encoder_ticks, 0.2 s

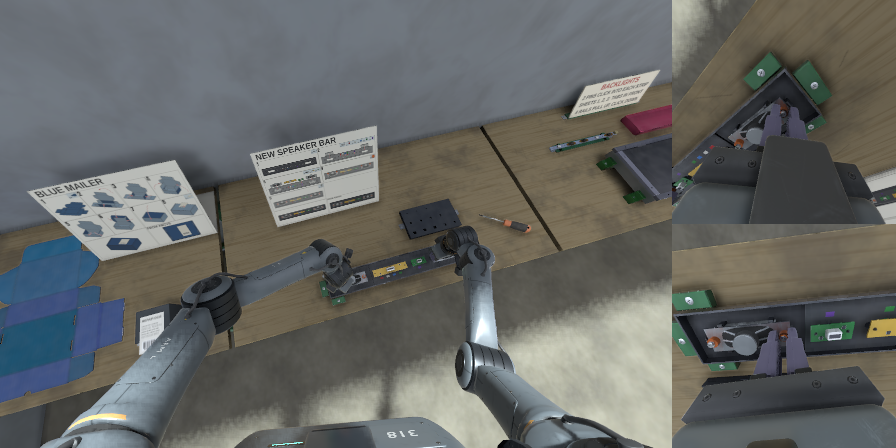R joints 5 9 19 71 -30 -77 -7, 426 -404 38, 0 -1 -100, -28 96 -1, 13. L joints 42 5 -88 65 -62 -41 -81, 349 -20 38, 0 0 -100, 64 77 0, 13. Torso joints 637. Base. Head -4 68. Camera 217 -4 945, 38 -3 -93, -7 -100 0
2107,2154,2269,2851,1703,1176,1967,13,2523,2104,1048,2785,1343,1584,1121,13,637,0,0,2048,2002,2821

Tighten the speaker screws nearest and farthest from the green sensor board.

2114,2181,2252,2833,1612,1195,1871,13,2466,2110,1144,2783,1339,1511,1368,13,637,0,0,2048,2003,2821
